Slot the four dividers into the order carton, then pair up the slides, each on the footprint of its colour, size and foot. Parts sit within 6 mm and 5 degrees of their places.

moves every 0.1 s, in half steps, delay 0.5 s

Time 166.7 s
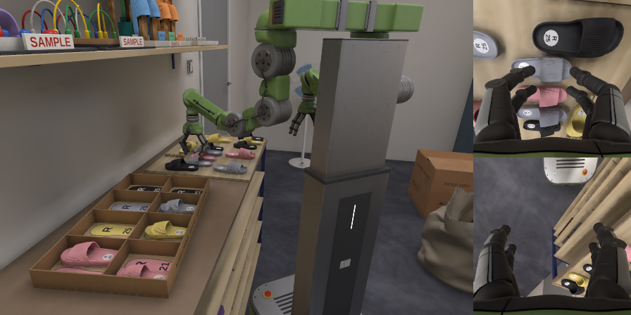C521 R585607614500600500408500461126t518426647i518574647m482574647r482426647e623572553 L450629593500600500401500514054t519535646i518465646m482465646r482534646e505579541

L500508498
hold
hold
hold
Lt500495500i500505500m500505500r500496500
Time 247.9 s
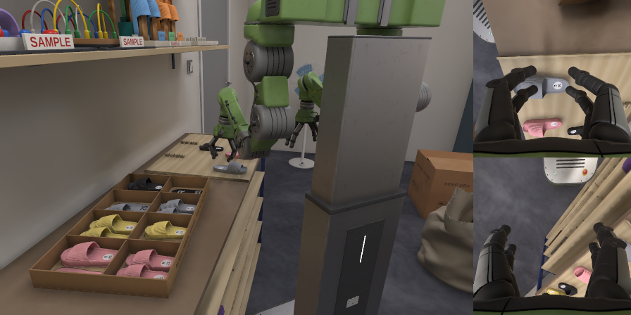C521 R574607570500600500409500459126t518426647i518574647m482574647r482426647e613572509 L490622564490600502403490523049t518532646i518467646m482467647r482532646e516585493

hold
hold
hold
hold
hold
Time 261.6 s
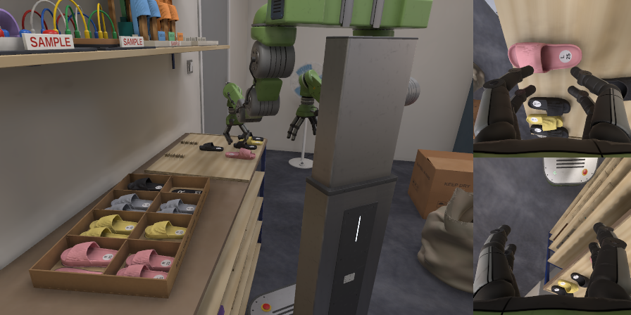C521 R582607602500600500409500459126t518426647i518574647m482574647r482426647e622572545 L502626634510599497404511524057t518536646i518463646m482463647r482537647e516570565

B547465500
B541469500
B534474500
B528479500
B520484500
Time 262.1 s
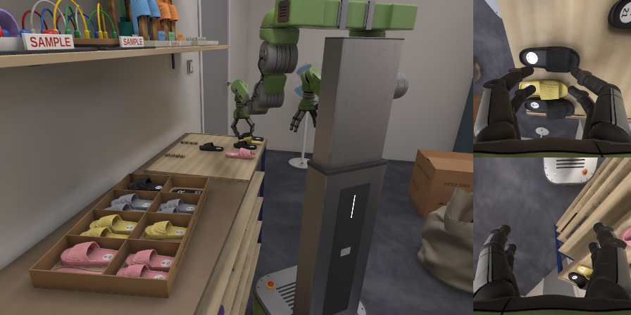C521 R591607638500600499409500459126t518426647i518574647m482574647r482426647e630572580 L511626670510599497404510524057t518536646i518463646m482463647r482537647e524570600

B511491500
hold
hold
hold
hold
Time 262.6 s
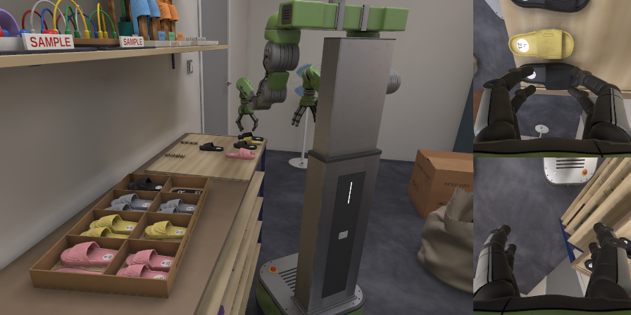C521 R596607659500600499409500459126t518426647i518574647m482574647r482426647e634572598 L516626692510599497404510524057t518536646i518463646m482463647r482537647e529570618

hold
hold
hold
hold
hold
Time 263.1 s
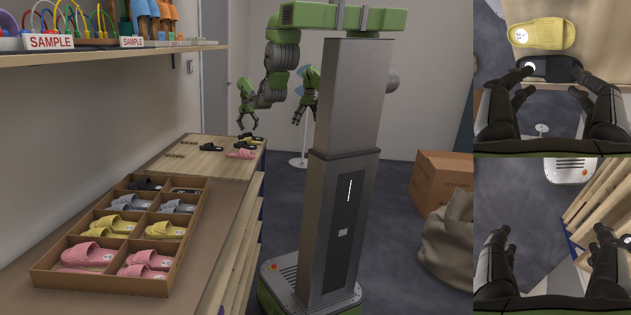C521 R596607662500600500409500459126t518426647i518574647m482574647r482426647e635572602 L517626694510599498404510524057t518536646i518463646m482463647r482537647e529570622

hold
L496502499t500502500i500499500m500498500r500502500
L492508503
L491516505
L491524505i500499500
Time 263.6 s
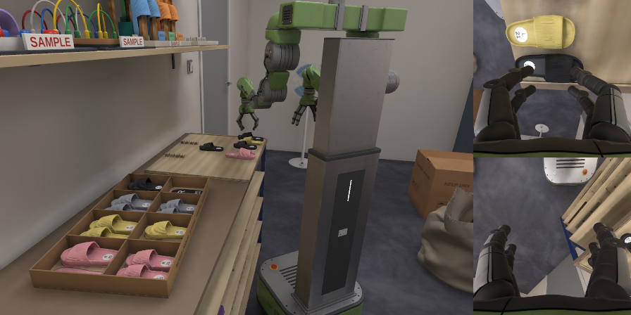C521 R596607663500600500409500459126t518426647i518574647m482574647r482426647e635572602 L517626695510599497404510524057t518536646i518463646m482463647r482537647e529570622

L492532501500498500500
L496532499
L499524496
L500516498
L500508498
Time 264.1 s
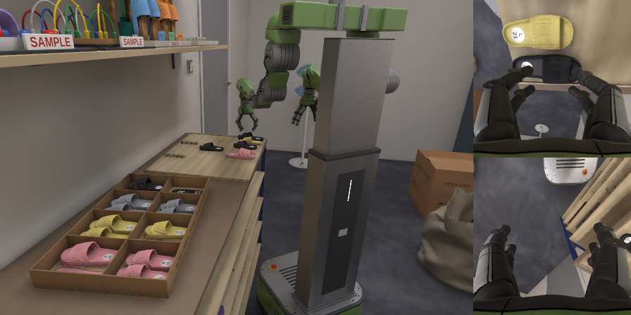C521 R596607663500600500409500459126t518426647i518574647m482574647r482426647e635572602 L516629696510599497404511524060t518538646i518462646m482462647r482538647e528569623

hold
hold
hold
hold
hold
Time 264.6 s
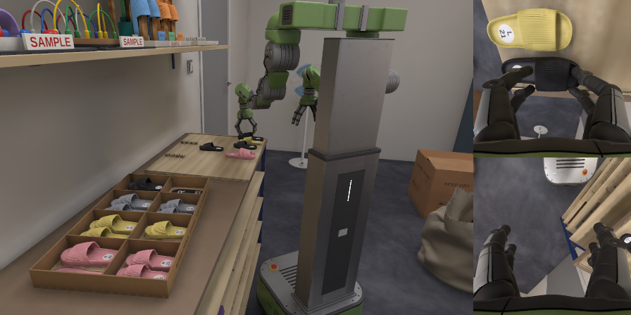C521 R596607662500600500409500459126t518426647i518574647m482574647r482426647e635572602 L515635696510599497403511523060t518538646i518462646m482462647r482538647e528570623

L502496500
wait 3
L500500498t500495500i500505500m500505500r500495500
hold
Lt500495500m500505500r500495500
Lt500499500i500501500m500501500r500499500
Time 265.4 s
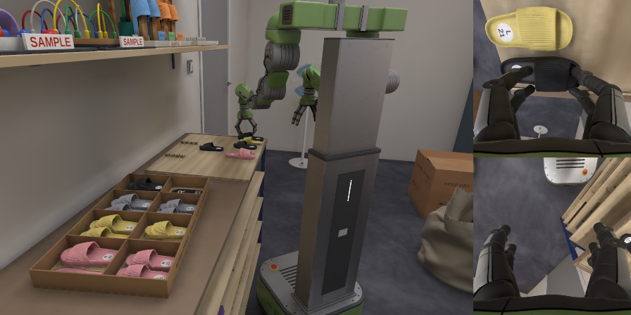C521 R596607663500600500409500459126t518426647i518574647m482574647r482426647e635572602 L515635697510599497403510523060t518538646i518462646m482462647r482538647e528570623

Lt500497499i500504499m500505499r500495499
hold
L501488496t500496500i500505500m500507499r500494499
L501476496t500497500i500504500
L500458498
L500446498
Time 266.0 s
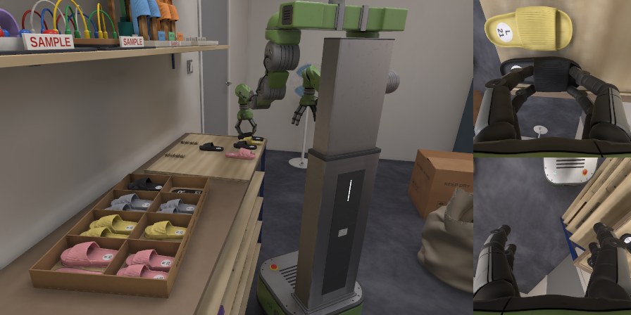C521 R596607662500600500409500459126t518426647i518574647m482574647r482426647e635572602 L515636697510599497403510523052t518534646i518466646m482465647r482534647e528570623

L499438496m500505499
L497442490
L484456472
L469472447
L449486420500498500500
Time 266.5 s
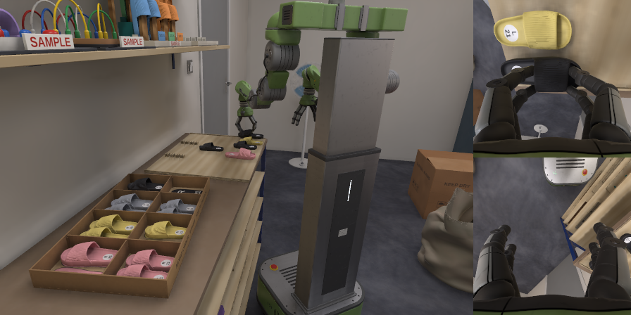C521 R596607662500600500409500459126t518426647i518574647m482574647r482426647e635572602 L515630696510599498403510523049t518533646i518468646m482466646r482533646e528570623

L436494397
L429500384498496498500
L427500382
L427500382498498500500
L429502382498498500500
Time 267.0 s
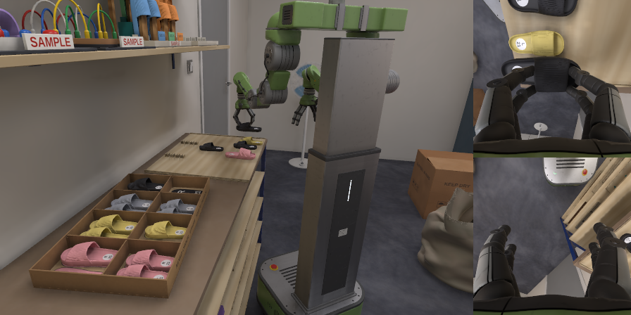C521 R596607663500600500409500459126t518426647i518574647m482574647r482426647e635572602 L509618687510600498403510523049t518533646i518468646m482467646r482533646e526570616

L429502384498496500500
L427500382
L427500382498498500500
L429500382498498500500
L426502380498496502500
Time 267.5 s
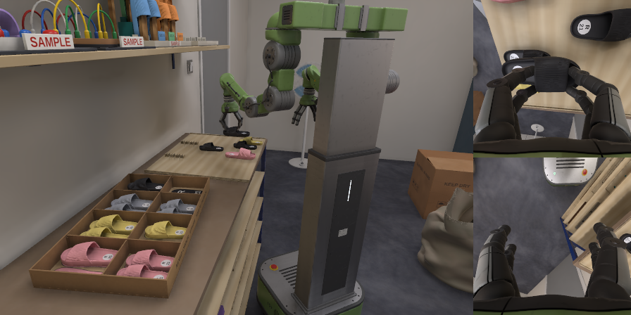C521 R596607662500600500409500459126t518426647i518574647m482574647r482426647e635572602 L490618657511599499403511520048t518532646i518468646m482467646r482533646e524575595

L426502380
L429500382496498501500m500504500
L429500382496498501500
L426500380498496500500
L426500380
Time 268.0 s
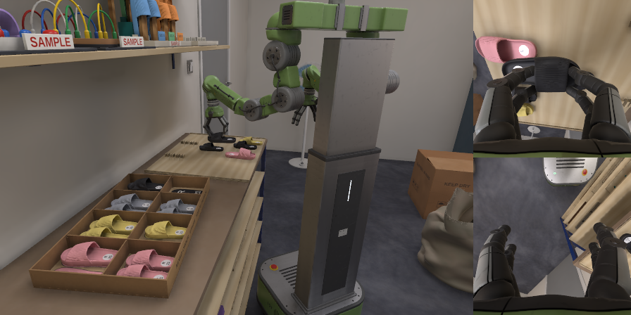C521 R596607662500600500409500459126t518426647i518574647m482574647r482426647e635572602 L471618627511599500402511517048t518532646i518469646m482467646r482533646e522574581

L429500382498498502500
L429500382498498502500
L429498382498496502500
L428498380
L428498380498498502500
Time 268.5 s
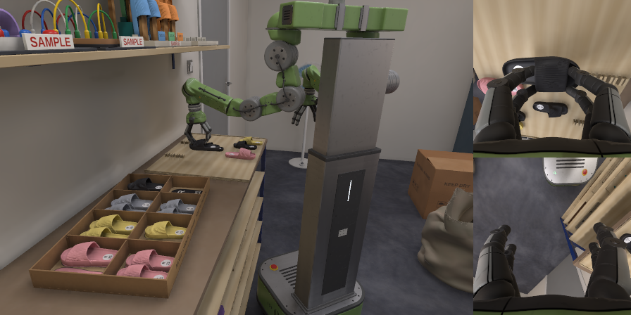C521 R596607662500600500409500459126t518426647i518574647m482574647r482426647e635572602 L453618600511599500402511515048t518532646i518469646m482467647r482532646e518572574

L427500382498496500500
L429500384
L429498386498498502500
L436500391499498504500e435454452
L443504402499496504500
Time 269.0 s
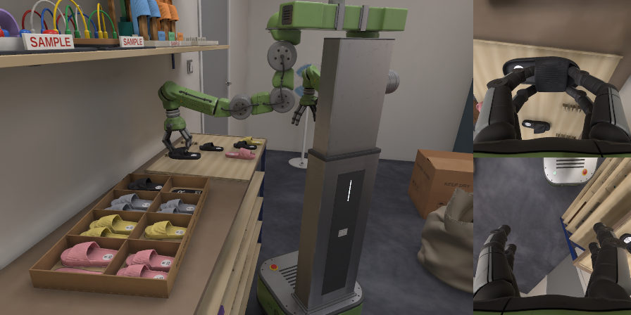C521 R596607662500600500409500459126t518426647i518574647m482574647r482426647e635572602 L434618570511599500401511512047t518532646i518469646m482467647r482532646e505568567

L456508425
L469510447
L482508470r500497500
L492504485
L499502494
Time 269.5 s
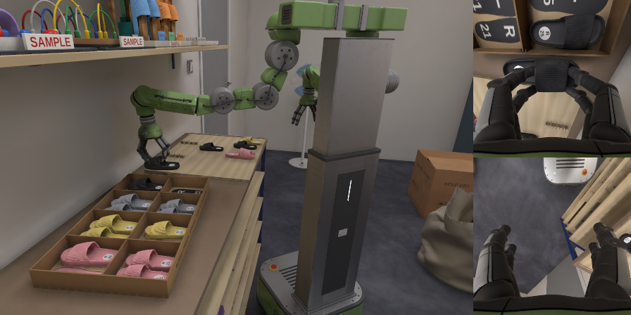C521 R596607662500600500409500459126t518426647i518574647m482574647r482426647e635572602 L414619539511599500401511509047t518532646i518469646m482467647r482532646e483557553

hold
hold
hold
L502498500
L502498502
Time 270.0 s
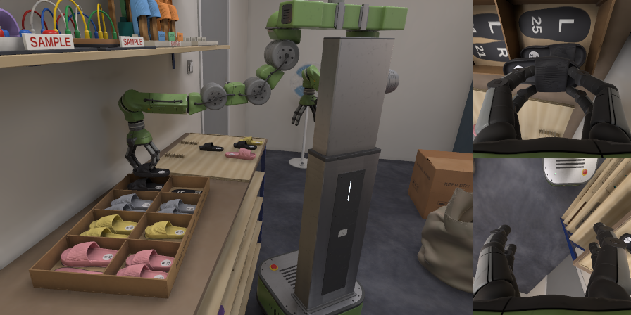C521 R596607662500600500409500459126t518426647i518574647m482574647r482426647e635572602 L409621531510599499401511509047t518532646i518469646m482467647r482532647e478554549

hold
L504498501
hold
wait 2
B497503500
B487511500
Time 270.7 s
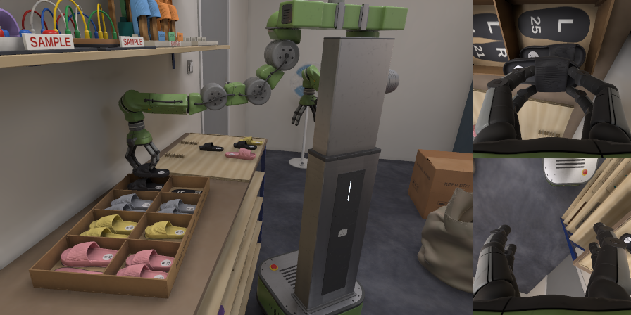C521 R596607662500600500409500459126t518426647i518574647m482574647r482426647e635572602 L409622531510599499401510509047t518532646i518469646m482467647r482532647e478555549

B475521500
B467529500
B466530500
B471525500
B483514500
hold
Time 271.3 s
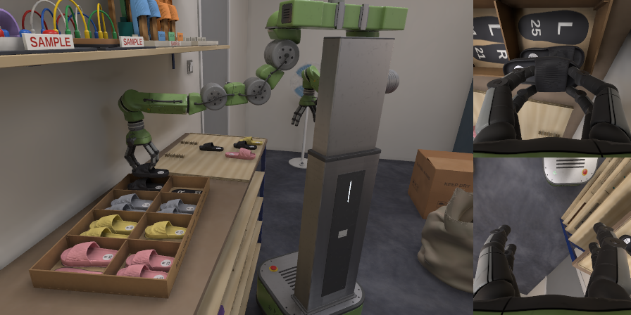C521 R595608658500600499409500459126t518426647i518574647m482574647r482426647e633572596 L408621527510599498401510509047t518532646i518469646m482467647r482532647e477555542

hold
hold
hold
hold
hold
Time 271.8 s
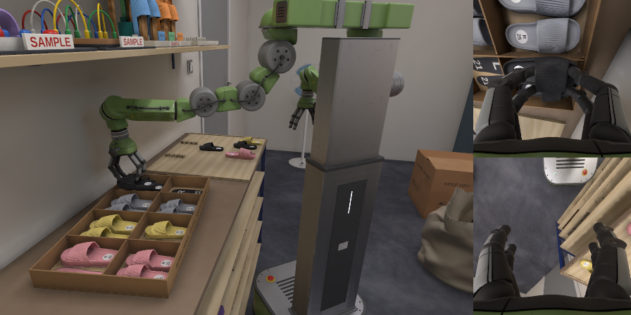C521 R589606638501600501409501459126t518426647i518574647m482574647r482426647e629572581 L402623507510599500401510509047t518532646i518469646m482467647r482532647e472555527

hold
hold
hold
hold
L504502501
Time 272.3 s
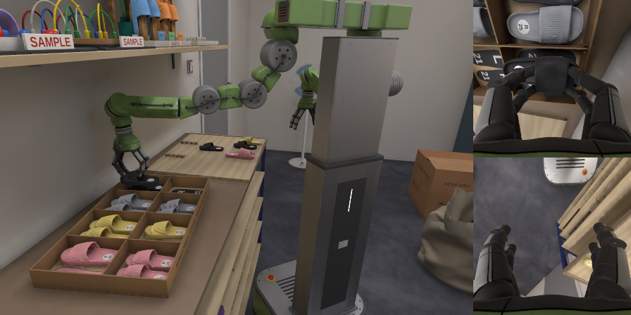C521 R590607641500600500409500459126t518426647i518574647m482574647r482426647e629572581 L403622511510599499401510509047t518532646i518469646m482467647r482532647e472555528

L504510498
L506520497
L506528497
L506538499
L502538502
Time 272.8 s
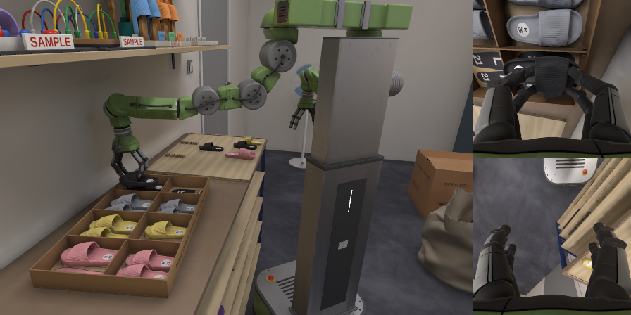C521 R590607642500600500409500459126t518426647i518574647m482574647r482426647e629572581 L403621511510599499401510509047t518532646i518469646m482467647r482532647e472555528

L502538502500502500500
L502534500
L504526499
L504516499
L502506500
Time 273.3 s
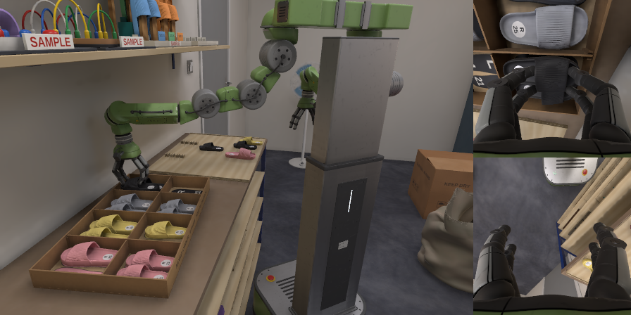C521 R590607641500600500409500459126t518426647i518574647m482574647r482426647e629572581 L404629510510599499401510509047t518532646i518469646m482467647r482532647e473557528

hold
hold
hold
hold
L504498498
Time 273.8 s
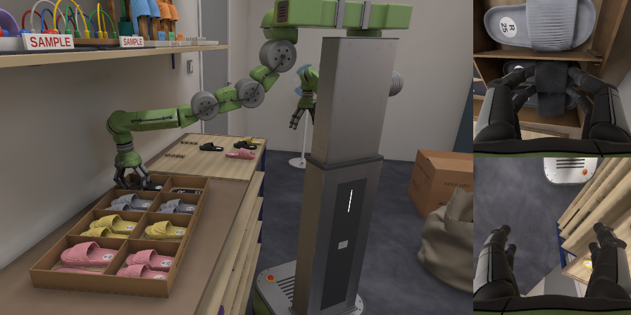C521 R590607641500600500409500459126t518426647i518574647m482574647r482426647e629572581 L404637511511599499401511509047t518532646i518469646m482467647r482532647e472560528

hold
L504496498
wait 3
Lt500499500i500501500m500502500r500498500
Lt500501500i500501500m500501500r500499500
Li500499500m500499500r500501500
